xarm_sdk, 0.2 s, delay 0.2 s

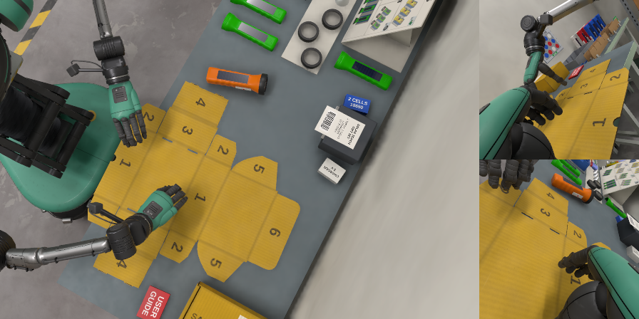R 601 -66 62, 1 1 -100, 21 98 1, 94, tips 15 -8 124, 21 101 126, 4 101 125, -12 102 122, -28 101 104. L 437 77 73, 31 -38 -87, -54 69 -49, 66, tips 15 -8 124, 21 -88 126, 4 -89 125, -12 -87 122, -28 -88 109. Base. Camera 829 -69 1339, -7 16 -99, 91 42 0
right.set_servo_cartesian([600.9, -65.7, 62.0, 179.6, 0.2, 168.0])
right.set_gripper_position(831)
right.move_thumb(14.9, -7.5, 124.4)
right.move_index(21.0, 101.3, 125.7)
right.move_middle(4.0, 101.3, 125.5)
right.move_ring(-12.4, 101.8, 121.7)
right.move_little(-28.2, 100.9, 104.2)
left.set_servo_cartesian([437.0, 76.9, 72.8, -150.7, 0.4, -141.7])
left.set_gripper_position(581)
left.move_thumb(15.2, -7.7, 124.5)
left.move_index(20.9, -87.9, 125.6)
left.move_middle(4.1, -88.8, 125.3)
left.move_ring(-12.4, -87.3, 121.6)
left.move_little(-27.7, -87.8, 109.1)
base.move(0.0, 0.0, 0.0)

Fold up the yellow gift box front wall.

right.set_servo_cartesian([599.3, -54.9, 40.0, 179.9, -0.2, 168.0])
right.set_gripper_position(832)
right.move_thumb(14.6, -7.6, 124.6)
right.move_index(21.1, 100.7, 125.7)
right.move_middle(4.0, 101.1, 125.5)
right.move_ring(-12.5, 101.6, 121.7)
right.move_little(-28.2, 101.4, 104.2)
left.set_servo_cartesian([417.6, 66.9, 52.5, -150.7, 0.6, -141.7])
left.set_gripper_position(492)
left.move_thumb(15.3, -10.1, 124.4)
left.move_index(20.9, -84.5, 125.5)
left.move_middle(4.1, -85.2, 125.2)
left.move_ring(-12.4, -86.0, 121.6)
left.move_little(-27.5, -88.5, 109.2)
